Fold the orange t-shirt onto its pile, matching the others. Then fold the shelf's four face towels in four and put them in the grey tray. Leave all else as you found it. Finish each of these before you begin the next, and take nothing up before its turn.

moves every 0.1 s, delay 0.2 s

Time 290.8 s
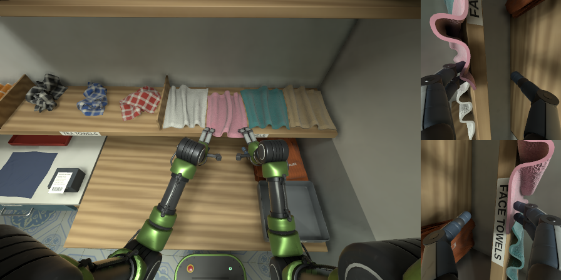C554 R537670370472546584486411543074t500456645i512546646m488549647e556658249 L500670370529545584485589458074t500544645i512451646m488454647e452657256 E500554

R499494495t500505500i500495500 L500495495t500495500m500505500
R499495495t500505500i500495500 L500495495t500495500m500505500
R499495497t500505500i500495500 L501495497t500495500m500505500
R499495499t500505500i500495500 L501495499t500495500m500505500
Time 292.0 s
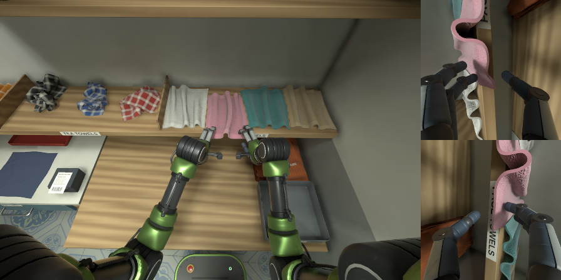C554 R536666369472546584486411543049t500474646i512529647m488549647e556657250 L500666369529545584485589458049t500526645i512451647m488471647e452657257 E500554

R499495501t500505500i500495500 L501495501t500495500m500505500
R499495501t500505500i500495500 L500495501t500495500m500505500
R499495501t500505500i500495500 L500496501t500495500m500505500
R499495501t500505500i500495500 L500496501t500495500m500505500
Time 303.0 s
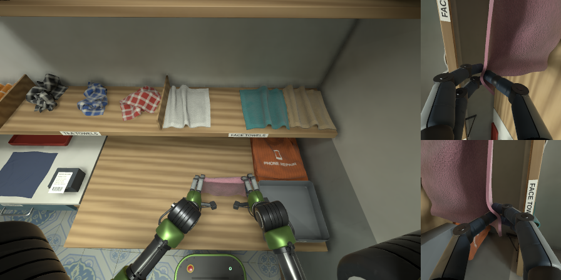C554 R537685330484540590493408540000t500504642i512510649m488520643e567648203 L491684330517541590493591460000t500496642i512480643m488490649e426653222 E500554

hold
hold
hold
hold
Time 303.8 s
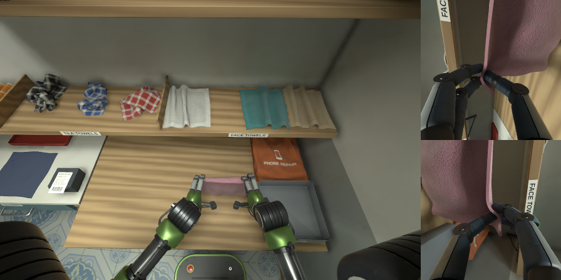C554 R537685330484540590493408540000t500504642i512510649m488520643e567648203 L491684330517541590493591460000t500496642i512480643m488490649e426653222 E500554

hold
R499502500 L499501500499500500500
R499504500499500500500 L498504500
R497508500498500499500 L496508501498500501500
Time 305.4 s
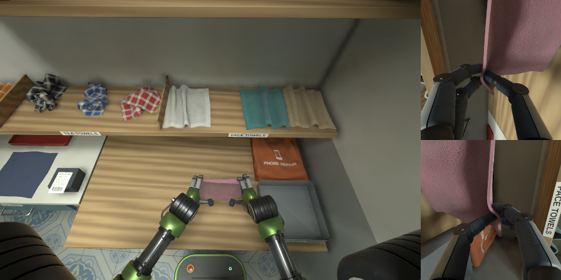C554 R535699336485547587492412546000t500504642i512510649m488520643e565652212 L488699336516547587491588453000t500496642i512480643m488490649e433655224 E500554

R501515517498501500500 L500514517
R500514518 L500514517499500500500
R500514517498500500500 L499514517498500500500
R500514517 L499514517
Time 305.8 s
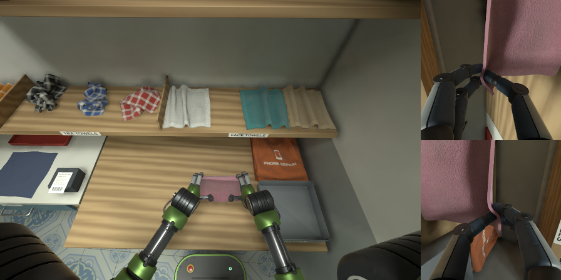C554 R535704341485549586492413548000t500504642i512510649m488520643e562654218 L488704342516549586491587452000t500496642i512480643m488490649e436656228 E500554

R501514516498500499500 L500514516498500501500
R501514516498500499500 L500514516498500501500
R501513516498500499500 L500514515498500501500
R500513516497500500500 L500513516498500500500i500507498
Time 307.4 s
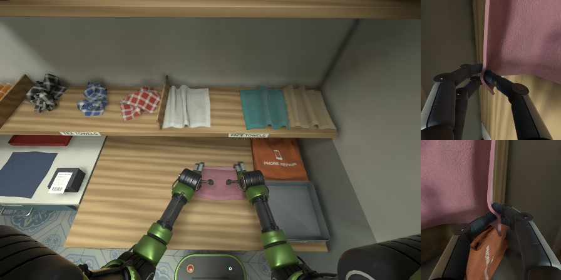C554 R535722363486557581490418556000t500504642i512510649m488520643e556658245 L488722364515557581489582444000t500496642i512481643m488491649e449657251 E500554

R501504508 L500505508
L500503504499500500500
R500501502
L499499500
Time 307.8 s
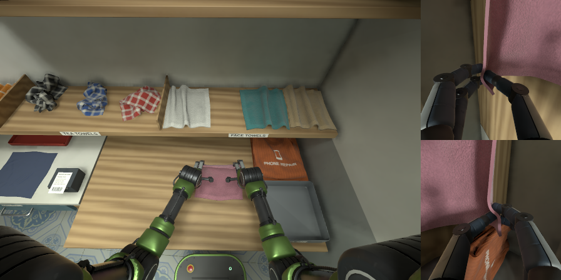C554 R535724366486558580490419557000t500504642i512510649m488520643e555658248 L488724366515558580489581443000t500496642i512481643m488491649e450657253 E500554

hold
R500499499
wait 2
R500500497 L500500497
R500500495 L500501495
R500502491 L500502491
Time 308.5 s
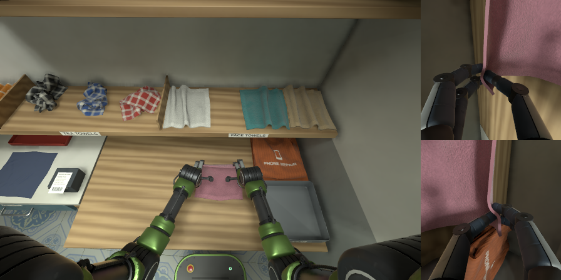C554 R535724367486558580490419557000t500504642i512510649m488520643e555658249 L488724367515559580489581442000t500496642i512481643m488491649e450657255 E500554

R500503488 L500503489
R500505485 L500504486
R500506483499501500500 L501506483501500500500
R500507482 L501507481
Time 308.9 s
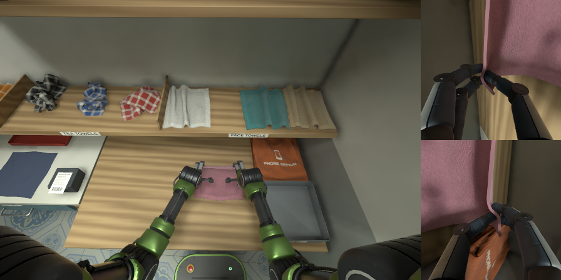C554 R535725364486558580490419557000t500504642i512510649m488520643e556658246 L488725364515559580489581442000t500496642i512481643m488491649e449657252 E500554

R500507482 L501508481
R500508481 L500508482
R499508482 L500509482
R499509482 L500509483
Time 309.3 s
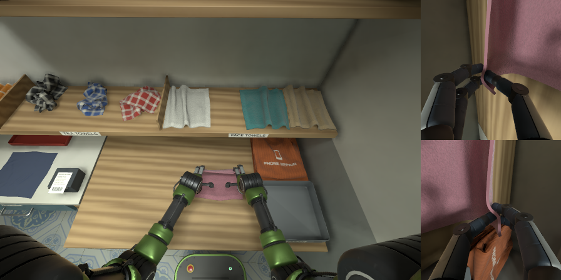C554 R535728359487559580490419558000t500504642i512510649m488520643e556658242 L488728359515558580489581443000t500496642i512481643m488491649e448658248 E500554

R500510482 L500510482
R500510483 L499510483
R500511484 L499511484499500500500
R500512484499500500500 L499512484
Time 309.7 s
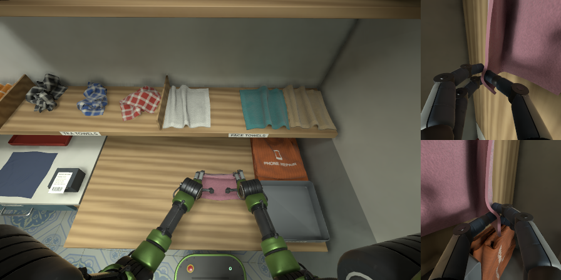C554 R535731354487559580490419558000t500504642i512510649m488520643e557658238 L488731354515558580489581443000t500496642i512481643m488491649e446658245 E500554

R500513484 L500513484
R500513484 L500513484
R500513484499500500500 L500513484
R500512484 L500513484499500500500
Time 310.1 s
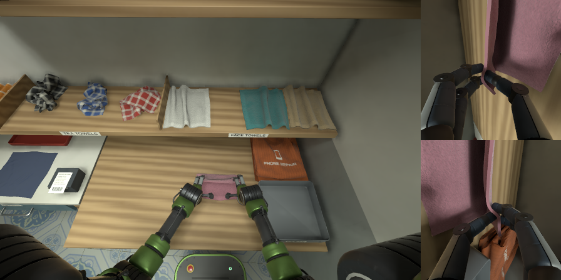C554 R535735349487559579490419558000t500504642i512510649m488520643e558657235 L488735349515559579489581442000t500496642i512481643m488491649e445658243 E500554

R499512484499500500500 L499513484
R499512484 L500512485499500500500
R500512484498500500500 L500512485498500500500
R500512484 L500511486
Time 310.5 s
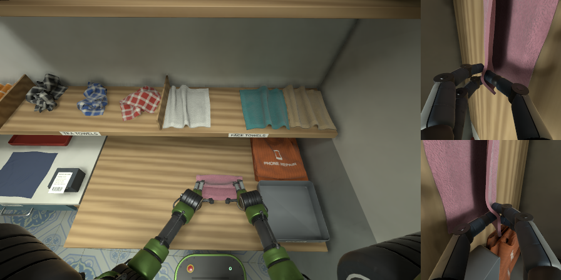C554 R535739344487560579490420559000t500504642i512510649m488520643e559657233 L488739344515559579489580442000t500496642i512481643m488491649e444658241 E500554

R500511484498500500500 L500511486498500501500
R500510485 L499510487
R500508487 L500509488
R500507489499500500500 L500507490499500500500
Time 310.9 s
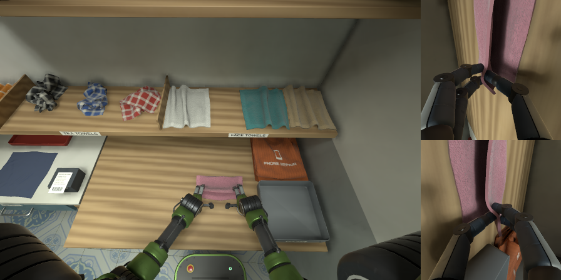C554 R535743339487562578490421561000t500504642i512510649m488520643e559657231 L488743340515561578489579440000t500496642i512481643m488491649e443658240 E500554

R500505491 L500505493
L499503495
hold
hold
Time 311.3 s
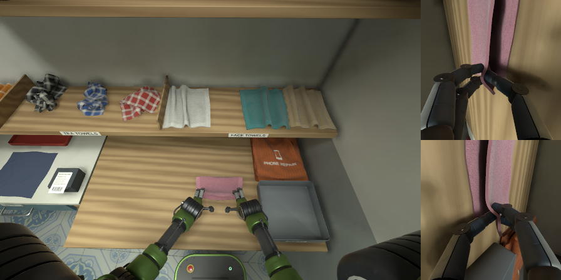C554 R535745336487562577490422561000t500504642i512510649m488520643e560657230 L488745338514562577488579439000t500496642i512481643m488491649e443658239 E500554

hold
R500499498t500525480i500467482 L500499499i500506498m500533482
R500499497t500515488i500474486m500495499 L500498498t500486489i500505500m500526487
R500498497t500493499i500494495m500498502 L500497497t500507500i500502502m500506495
R500497497t500477503i500509497m500500503 L500497497t500523503i500500503m500491497
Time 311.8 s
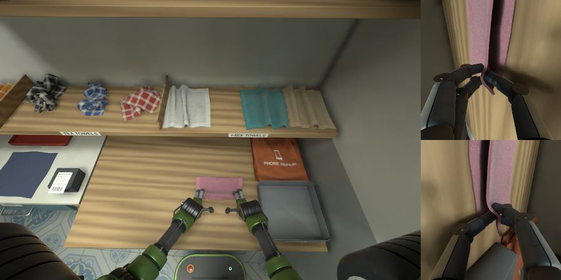C554 R535745335487562577490422562000t500504642i512510649m488520643e560657229 L488746337514562577488579439000t500496642i512481643m488491649e443658239 E500554

R500497497t500475504i500512498m500501503 L500497497t500526504m500488498
R500497497t500474505i500513499m500501502 Lt500526504m500487498
Rt500489501i500507500 L500497498t500511501m500493500
R499498498t500498500i500502500 L500498498t500502500m500498500
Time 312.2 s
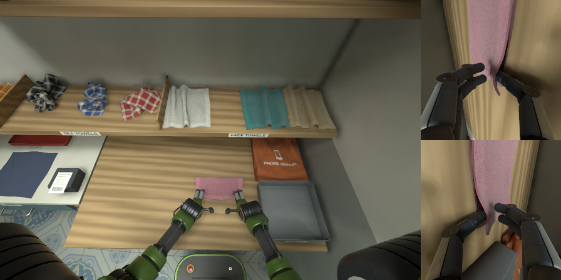C554 R535745335487562577490422562022t500480645i512518646m488520646e560656229 L488745336514562577488579439022t500520645i512481646m488482646e442657238 E500554

R499498497t500503500 L500498496t500498500
R500498496 L500499495
R500499494 L500499493
R500499491 L500499492t500499500
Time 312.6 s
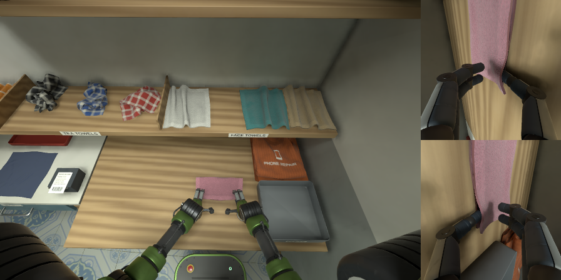C554 R535744334487562577490422562025t500478646i512521646m488520647e560656228 L488745336514562577488579439025t500522645i512481646m488479646e442657238 E500554

R500499489 L500499489
R500498487 L500499488
R500498487 L499498486
R500497486 L499497486
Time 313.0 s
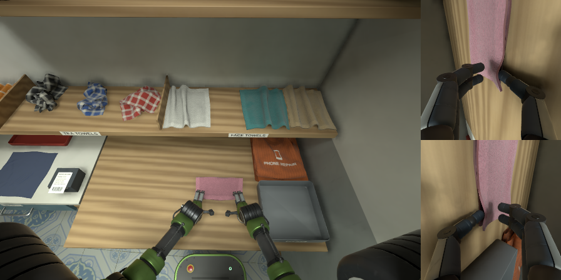C554 R535744331487562577490422562024t500479646i512521646m488520647e561656225 L488744333514562577488578439024t500521645i512481646m488480646e440657236 E500554

R500496486 L499495486
R500495486 L500495486
R499494488 L500493489
R500494490 L500494490
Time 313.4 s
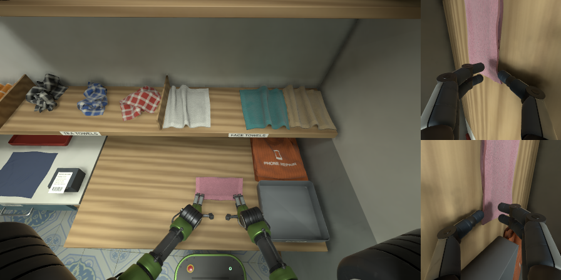C554 R535743327487562577490422562024t500479646i512521646m488520647e563655222 L488743329514562577488579439024t500521645i512481646m488480646e438657233 E500554

R500495494
hold
hold
hold
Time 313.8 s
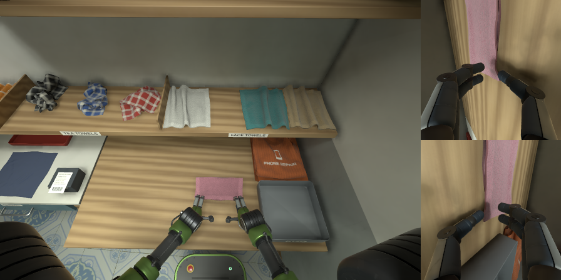C554 R535741325487562577490422562024t500479646i512521646m488520647e564654220 L488742326514562577488579439024t500521645i512481646m488480646e436656231 E500554

R498498499499502500500t500496500i500504501m500504500 L498499498t500505500i500494500m500495500
R497496500498505500500t500488500i500511501m500511500 L497498497t500514500i500486500m500487500
R494493501496508500500i500511500m500511500 L494497495t500521500i500478500m500479500
R492490503495512501500 L492496494t500523500i500477500m500477500
R489487505493515502500 L488495492
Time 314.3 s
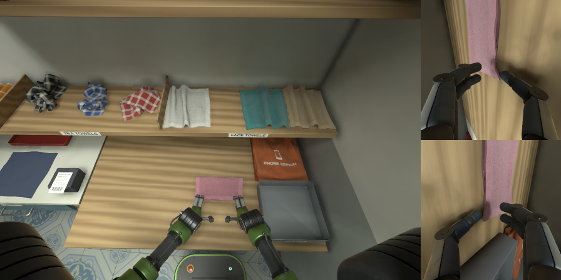C554 R534741325490564576493423563041t500470646i512528647m488528647e565654220 L487741326514562577488579439047t500533645i512469647m488469646e436656230 E500554

R487485506491519502500 L486494491m500491500
R485485506490521502500 L484492491
R484485507490522502500 L482492491
R483486507490522502500 L481491491500500500500
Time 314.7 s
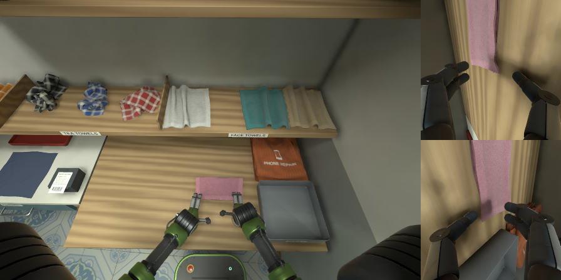C554 R531737327502570571507429570048t500467646i512532646m488532647e565656226 L483740323514562577488578439078t500548645i512453647m488453646e434655226 E500554

R482487508490522502500 L480491491
R481488507490521502500 L480490492
R481490508490521502500 L479490493
R481492508490521502500 L478489494
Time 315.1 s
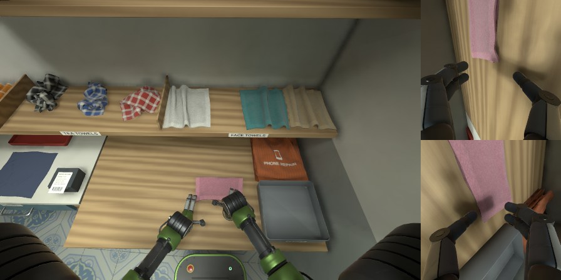C554 R526733329517578561526437573048t500467646i512532646m488532647e561657235 L477737321515562577488578439078t500549645i512453646m488453646e432654220 E500554

R481493509490522502500 L478489494
R480496509491522503500 L477489494
R478497510492522505500 L476489494
R477498511493522507500 L475488495501499500500
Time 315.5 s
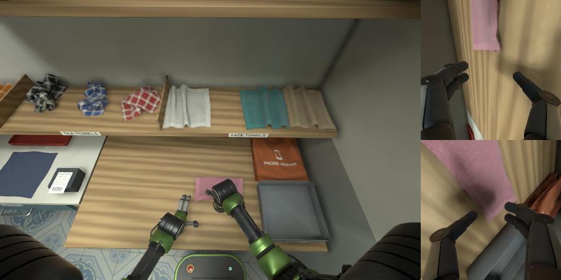C554 R521731331527583548542445572048t500467646i512532646m488532647e557658243 L471734319515562577488578439078t500549645i512453646m488453646e433652215 E500554

R476499511493522508500 L474488495
R475499512494522509500 L474487496502499500500
R473500513494521509500 L473487496502499500500
R472500513494521509500 L472486496502499500500
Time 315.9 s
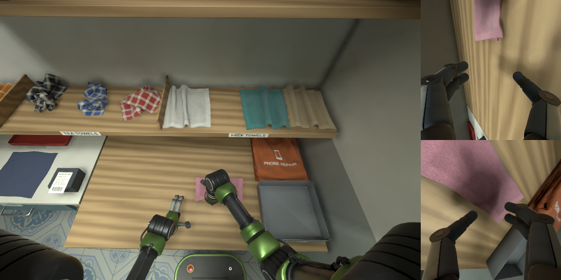C554 R512731335531589532565455561048t500467646i512532646m488532647e550657255 L462730318514562577489579439078t500549645i512453646m488453646e437650207 E500554

R471500513494521509500 L470485497502499500500
R472500513494522509500 L469485496502499500500
R472500513495522509500 L468483497502499500500
R473501512495522509500 L467483497
